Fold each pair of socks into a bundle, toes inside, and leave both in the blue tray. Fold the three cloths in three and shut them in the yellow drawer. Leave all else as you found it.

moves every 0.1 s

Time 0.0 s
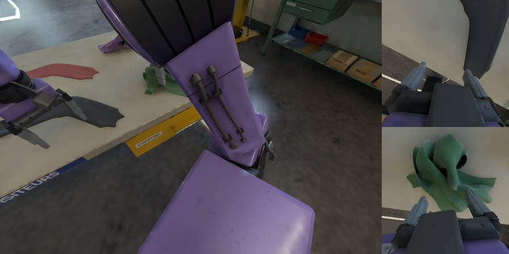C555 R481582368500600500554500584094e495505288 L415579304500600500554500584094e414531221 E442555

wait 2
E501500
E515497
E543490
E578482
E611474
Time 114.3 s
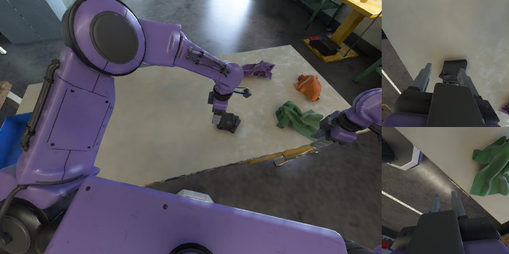C560 R617625306500600499541501591030e634567224 L527630340499600500519500598066e469527304 E512560

hold
hold
hold
hold
hold
L507502503500499500497
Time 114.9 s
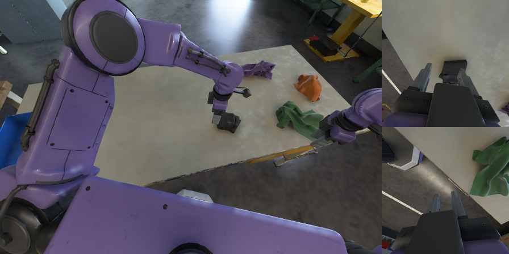C560 R617625307500600499541501591030e633566225 L527630340499600500519500598066e468527304 E512560

L515505507500497500500
L525510511500495500500
L531515515500494500500
L532520515500493499500
L529524513501493499500
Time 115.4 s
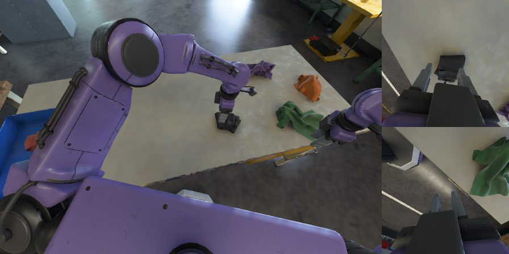C560 R617625307500600499541501591030e633566225 L535634344499600499514501599063e475535305 E512560

L523528510501493499500
L517531507501494499500
L511533505501495499500
L507534503
L504531502501497500500
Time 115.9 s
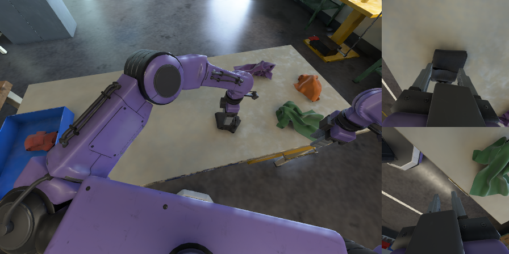C560 R617625307500600499541501591030e633566225 L542644347500600500506500600063e482548306 E512560

L502525500e504519503
L501516500
hold
L500504500
hold
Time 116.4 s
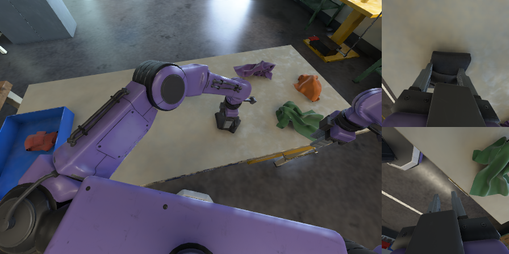C560 R617625307500600499541501591030e633566225 L543652347500600500504500600063e484553307 E512560

hold
hold
hold
L500504500
L500507500499500499500
L500507500
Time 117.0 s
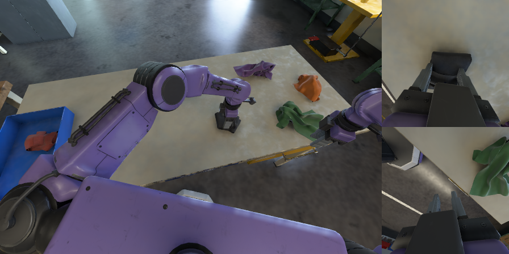C560 R617625307500600499541501591030e633566225 L543653347500600500504500600063e484554307 E512560

L500506500
hold
L500502500
L500502500
hold
L500503500
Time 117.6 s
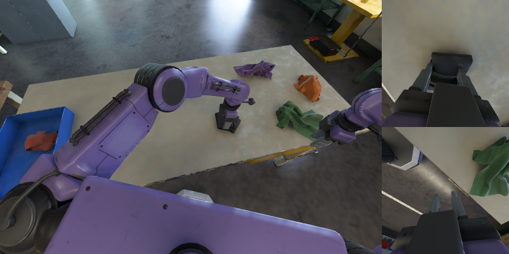C560 R617625307500600499541501591030e633567225 L543654347501600500504500600063e484555308 E512560

hold
hold
L500502500
L500503500
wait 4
L500503499500500500492
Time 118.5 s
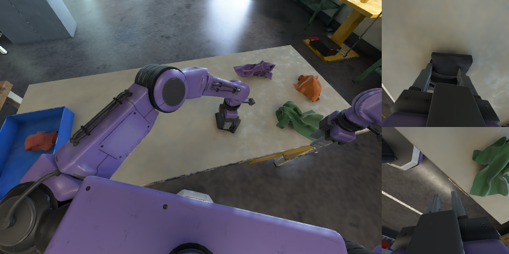C560 R617625307500600499541501591030e634567225 L543655347501600500504500600063e484555308 E512560

hold
L499503499499500501492
L499503499
L499504499499500501492
hold
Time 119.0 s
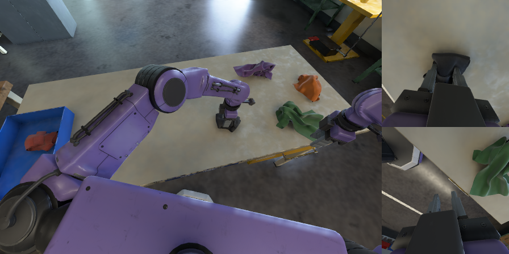C560 R617625307500600499541501591030e633567225 L543655347500600500504500600041e484556308 E512560

L499504499500500500492
hold
L499504499499500500492
hold
L500504499499500501492
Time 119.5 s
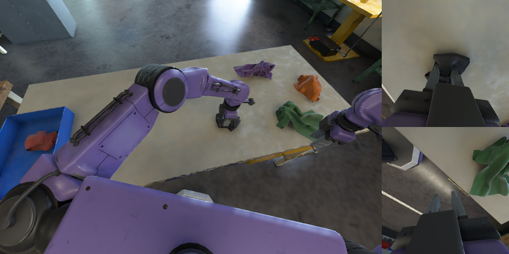C560 R617625307500600499541501591030e634567225 L543655347501600500504500600029e484555308 E512560

hold
L499504499500500501492
L499504499
L499504499499500500492
hold
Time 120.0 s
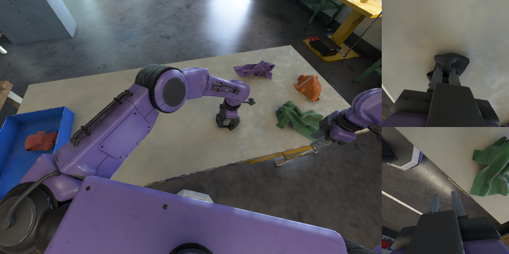C560 R617625307500600499541501591030e633567225 L543655347501600500504500600018e484555308 E512560

hold
hold
L499504499500500501492
hold
hold
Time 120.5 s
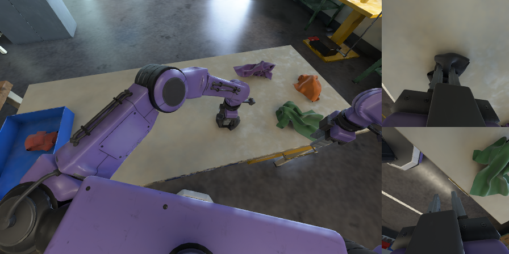C560 R617625307500600499541501591030e634567225 L543655347501600500504500600017e484555308 E512560

hold
L499504500499500500492
hold
hold
hold
L499504499500500501493
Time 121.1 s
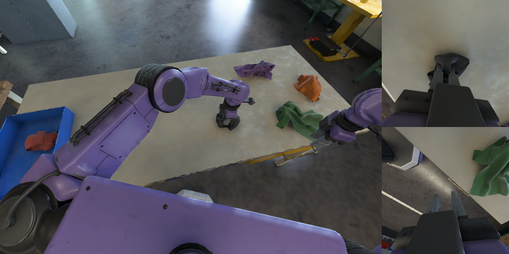C560 R617625307500600499541501591030e634567225 L543655347501600500504500600016e484555308 E512560

hold
hold
hold
hold
L499497500
L498493500
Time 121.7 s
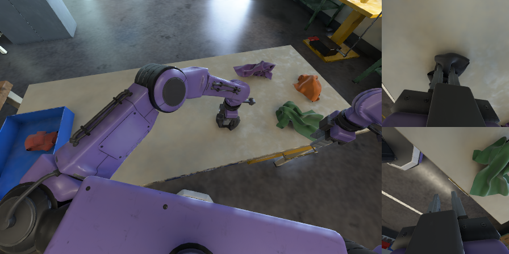C560 R617625307500600499541501591030e633566225 L543654347501600500504500600016e484555307 E512560

L497485499499501501500
L496478499
L494473499500500501500
L492471498
L487472498500499501500
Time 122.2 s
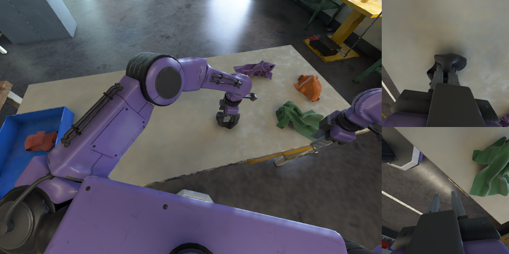C560 R617625307500600499541501591030e633566225 L541646347500600500504500600015e482548307 E512560

L484473498
L481476498
L480478498499499500500
L481483498
L484487498
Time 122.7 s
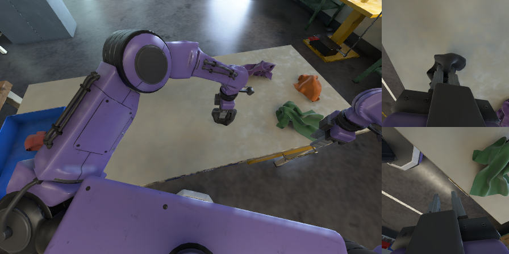C560 R617625307500600499541501591030e633566225 L534637346500600500503500600015e477538306 E512560

L489492499e490491501
Le494495501
hold
hold
hold
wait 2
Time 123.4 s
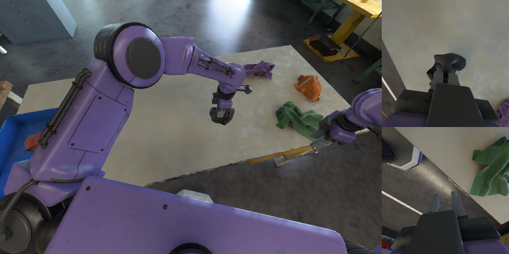C560 R617625307500600499541501591030e633567225 L532636346499600499503501600015e475536306 E512560

L491498499501499500500
L480496498
L465492498501498500500
L453489497500498500500
L445487496500497500500
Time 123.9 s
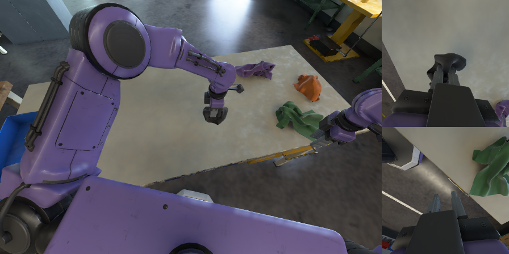C560 R617625307500600499541501591030e633567225 L522634345500600500501500600015e470530305 E512560

L441487494e467467489
L440487493499497500500e471467484
L440487493
L440488492499497501500
L440488492500497501500
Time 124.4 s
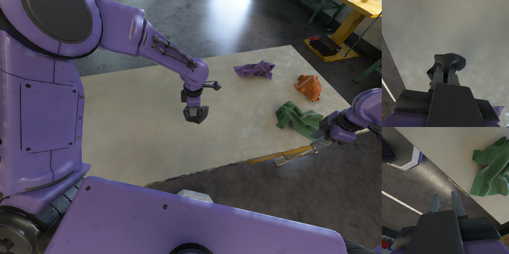C560 R617625307500600499541501591030e633566225 L500629343500600500498500600015e457517300 E512560

L439490491500497501500
L440490491500497500500
L440491490500497500500
L441491489500497500500e460485484
L441492488500497501500e460487483
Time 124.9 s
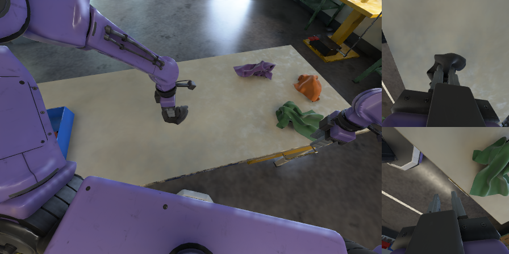C560 R617625307500600499541501591030e633567225 L477625339500600501494499600015e443509294 E512560

L441493488500497501500e461489482
L441495487500497501500
L441495487500497500500
L441496486500497500500
L441496485499497500500
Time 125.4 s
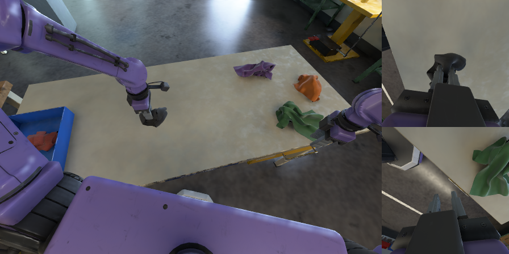C560 R617625307500600499541501591030e633566225 L455623335501600501491499600015e428505286 E512560

L441496485499497501500e466496475
L441496484499497501500e466497474
L440497484500497501500e474496473
L440497483500497501500e503489477
L440497483500497501500e526486482
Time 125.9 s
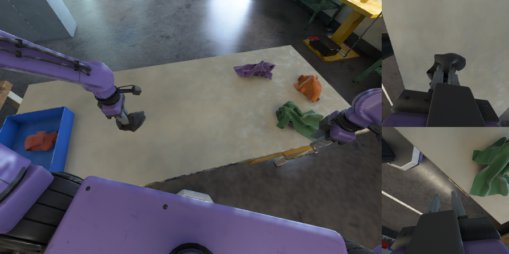C560 R617625307500600499541501591030e634567225 L432622328501600500487500599015e417504276 E512560

L440496484500497501500e536486488
L441496484500497501500e530490492
L440496484500497501500e518494495
L440496482500497501500e508497497
L439497481500497501500e501499498
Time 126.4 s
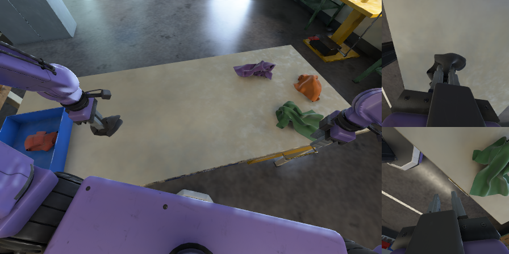C560 R617625307500600499541501591030e633567225 L410621322501600500484500599015e426500272 E512560

L441497480500497501500e496500499
L442498479500497501500e492502499
L443498478500497501500e488503499
L443499477500497501500e485504500
L443499476500497501500e483505500
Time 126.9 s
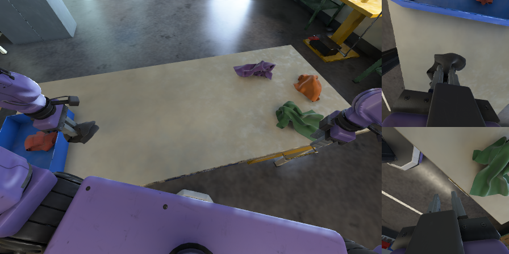C560 R617625307500600499541501591030e633567225 L388620314500600501480499598015e422501271 E512560

L443499475500497501500e483505501
L444500473499497500500e484507506
L443500471499497500500e486509512
L440502469e485512516
L437502467500497501500e483514519
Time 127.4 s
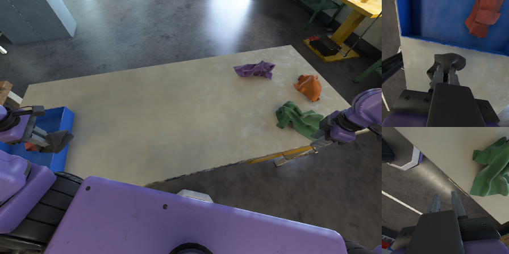C560 R617625307500600499541501591030e633567225 L368620305501600500477500597015e416503274 E512560

L436504465500497501500e479518520
L436504464500497501500e476521522
L438506465500497501500e474524523
L442506467500497501500e473527523
L450508471500497501500e475528521
